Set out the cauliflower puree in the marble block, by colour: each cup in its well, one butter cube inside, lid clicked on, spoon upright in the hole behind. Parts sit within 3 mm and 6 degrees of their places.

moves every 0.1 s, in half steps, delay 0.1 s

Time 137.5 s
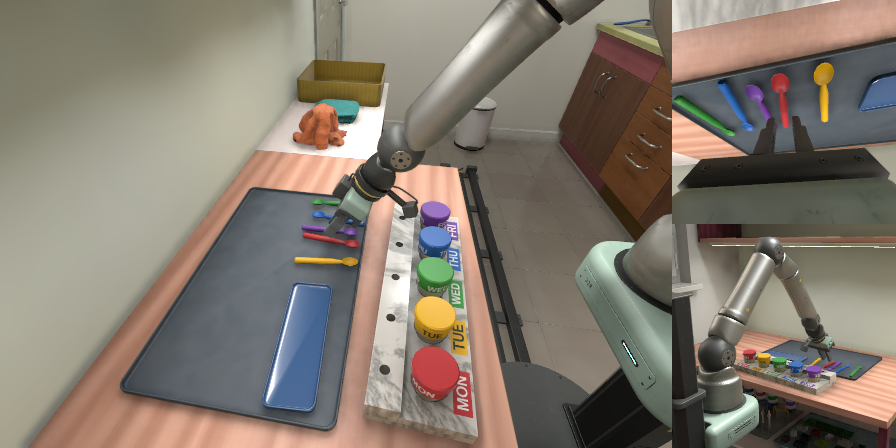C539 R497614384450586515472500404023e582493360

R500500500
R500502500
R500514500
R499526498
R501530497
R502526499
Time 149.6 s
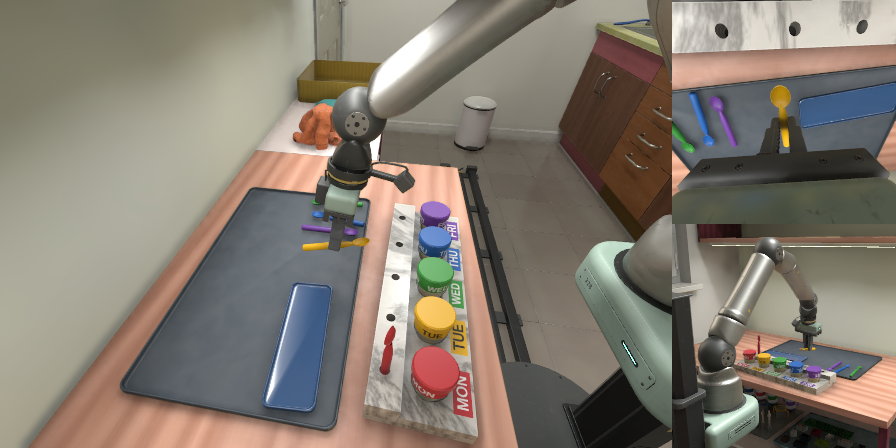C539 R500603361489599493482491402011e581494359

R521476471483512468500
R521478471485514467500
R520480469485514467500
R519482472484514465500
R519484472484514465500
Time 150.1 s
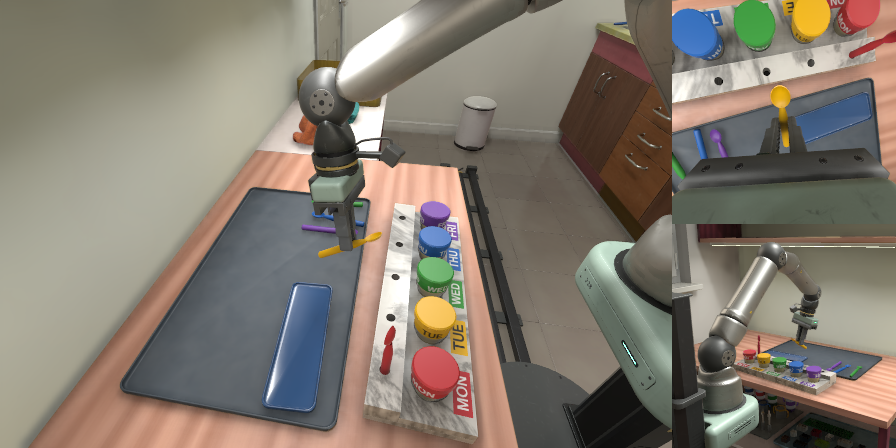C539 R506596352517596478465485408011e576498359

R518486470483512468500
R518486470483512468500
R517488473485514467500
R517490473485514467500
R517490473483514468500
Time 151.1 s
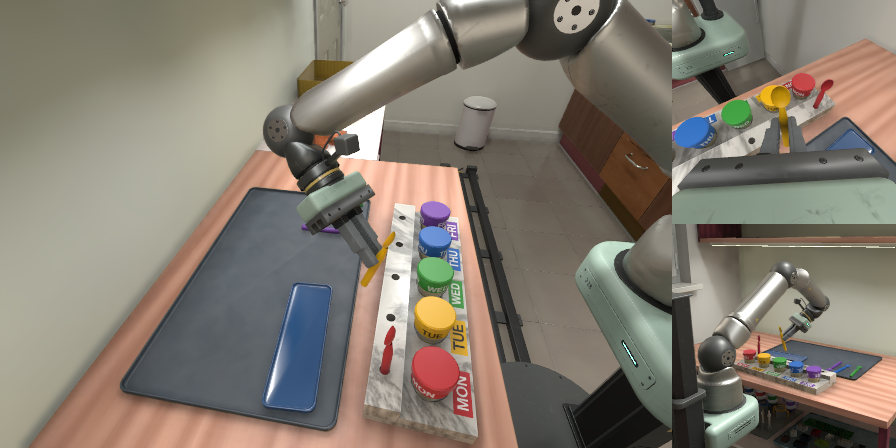C539 R516590337558559443435492425011e563515364

R523504470486512473500
R524512469490508476500
R517520477493506486500
R510526488
R504518498500500500500
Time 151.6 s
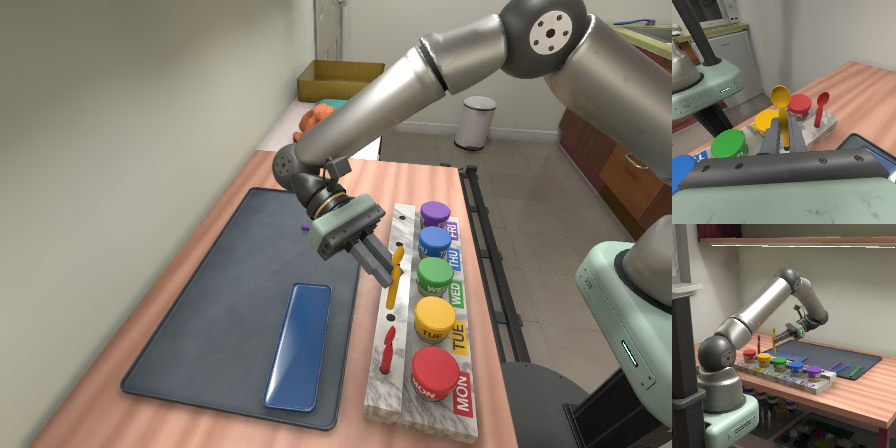C539 R521593329563537432426500432011e559521366

hold
R500500500
hold
hold
R500506500
R502514499
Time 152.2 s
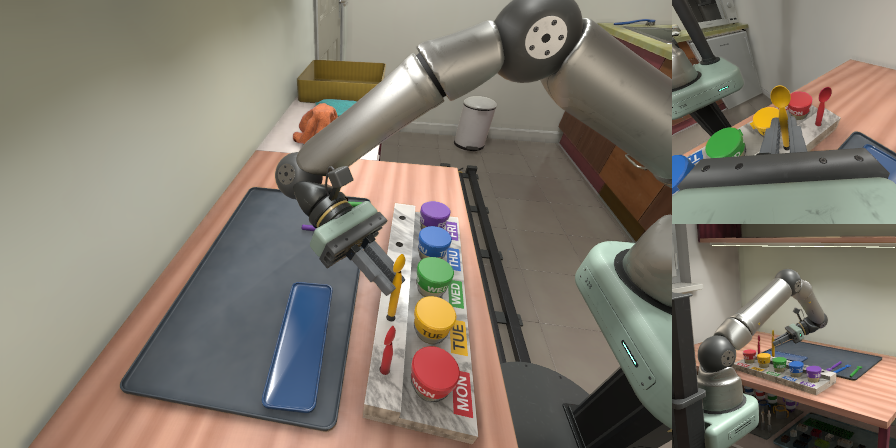C539 R522595329563537432427500432011e559521366

R502522499
R500524500
R498526501
R500526500
R500522500
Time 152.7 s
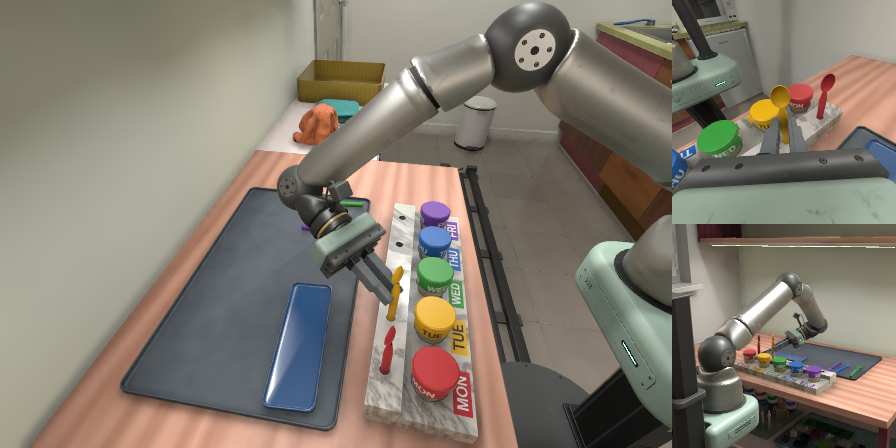C539 R522601329563537432427500432011e558525366

R500516500
R500510500
R500506500
hold
hold
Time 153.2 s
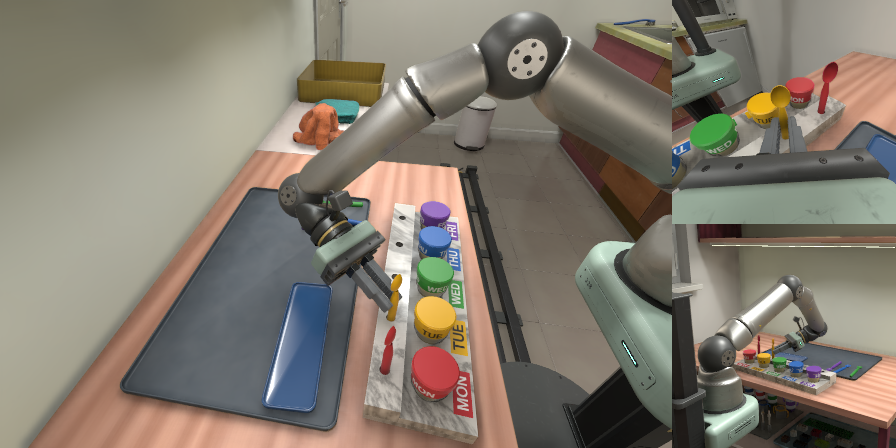C539 R522605329563537432427500432011e556527366

hold
R500500500500500500514
hold
hold
hold
R493496508
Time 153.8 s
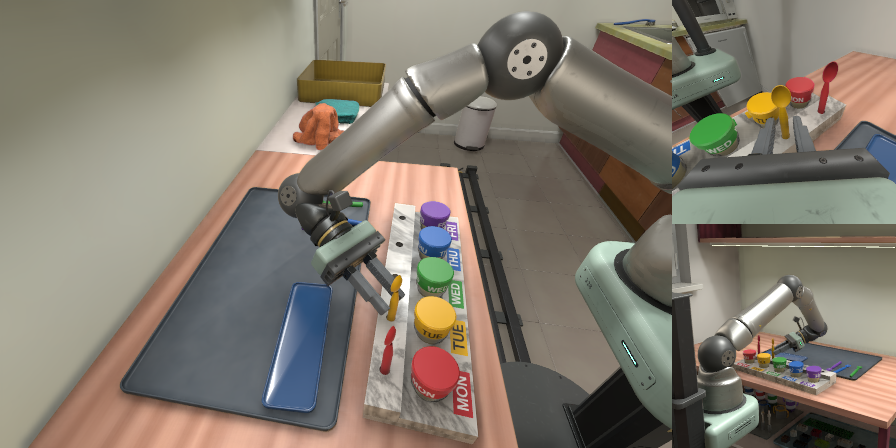C539 R522605329563537432427500432025e556527366

R482490521
R470486543501498502500
R462486565505494506500
R461490581509490513500
R469496587513484520500
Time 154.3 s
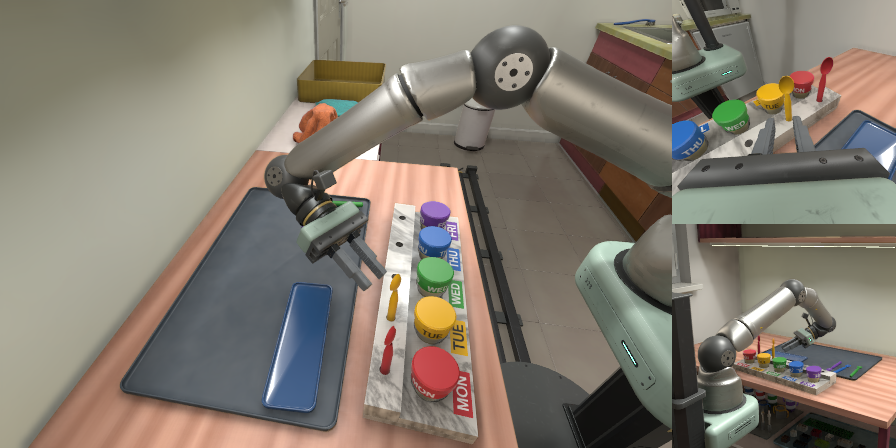C539 R515602341564542435429499430025e555531369

R474502588516480526500
R479508588517478527500
R481510589518478525500
R481512589518480525500
R482512591516480526500
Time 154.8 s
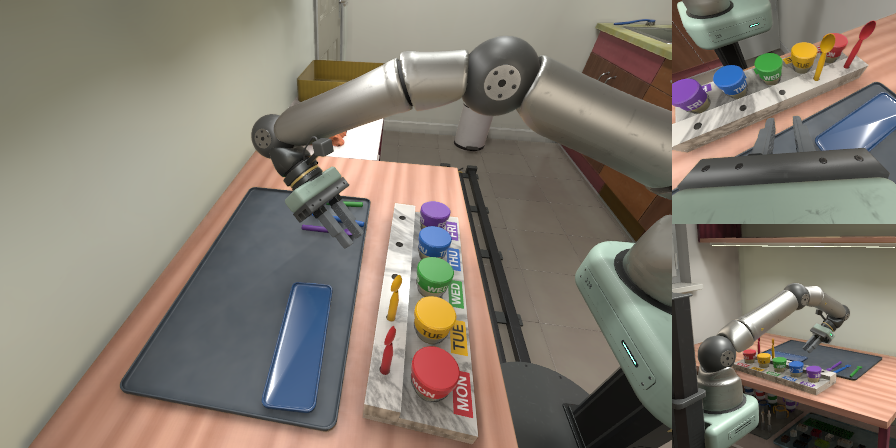C539 R508603365561565455444496417025e555535372

R484512590517478527500
R484514590518478526500
R483516588518478525500
R485520587517482523500
R486524580512486519500
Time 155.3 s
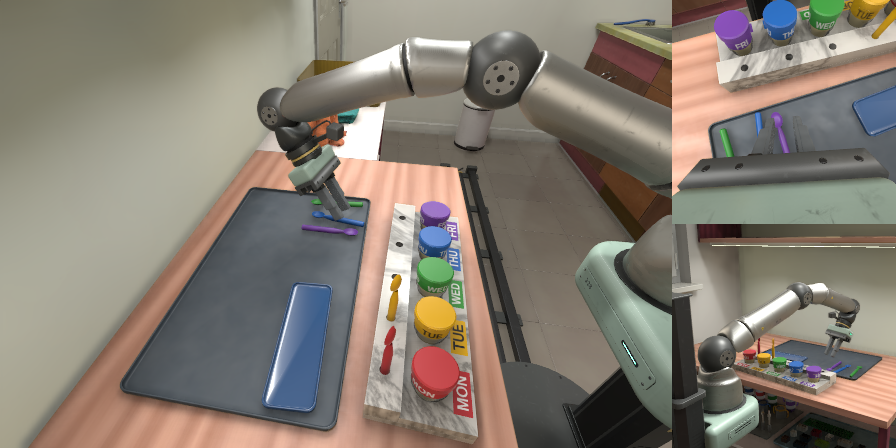C539 R503607390550584478463498407025e556534375

R489528560508490511500
R494532532
R499522512
R499512503
hold
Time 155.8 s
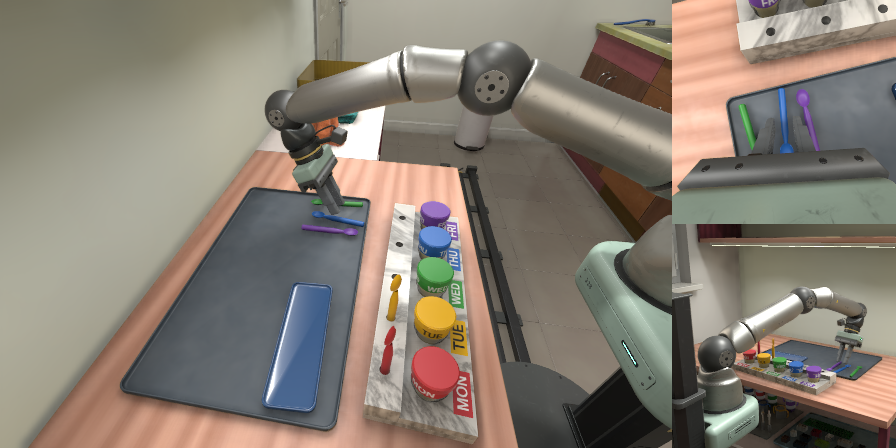C539 R501614401545588485468500405025e556537379

hold
hold
R500512500
R500524500500498500500
R500530500
R500528500
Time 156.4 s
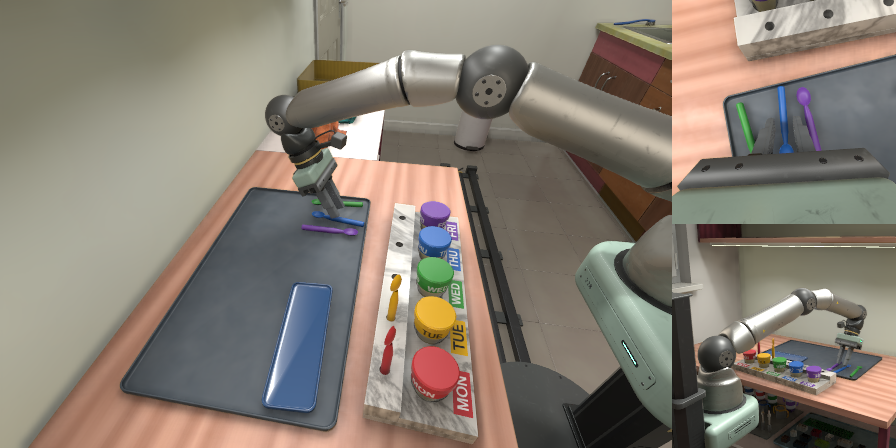C539 R501617401545588485469500405025e556539379

R500520500
R500510500
hold
hold
R498500501500500500483
